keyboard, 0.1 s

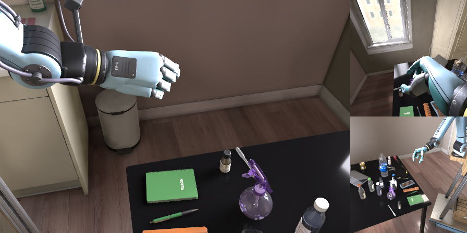R -28 347 508, 37 69 62, 93 -23 -30, 21, tips 15 21 124, 15 71 125, 6 44 74, -10 40 66, -21 39 60. Camera 788, -1 67 74, 100 1 0

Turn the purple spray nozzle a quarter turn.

> d14 f12 w3 k4 q1 x9 thumb 0 -9 2 index -1 11 2 middle 1 0 2 ring 0 0 2 little 1 0 2
